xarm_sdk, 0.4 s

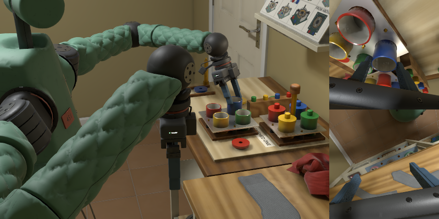R 448 -424 1124, 0 0 -100, 0 100 0, 110. L 688 307 947, 30 -25 -92, 62 78 0, 55. Base. Camera 436 -1180 1603, 0 91 -42, 100 -1 -4
right.set_servo_cartesian([447.6, -424.2, 1124.2, -180.0, -0.1, 180.0])
right.set_gripper_position(850)
left.set_servo_cartesian([688.2, 306.5, 946.5, -179.7, 23.1, 141.5])
left.set_gripper_position(421)
base.move(0.0, 0.0, 0.0)

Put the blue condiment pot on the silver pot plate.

right.set_servo_cartesian([447.5, -424.2, 1124.2, -180.0, -0.1, 180.0])
left.set_servo_cartesian([688.2, 307.2, 929.4, -179.7, 23.1, 141.5])
left.set_gripper_position(522)
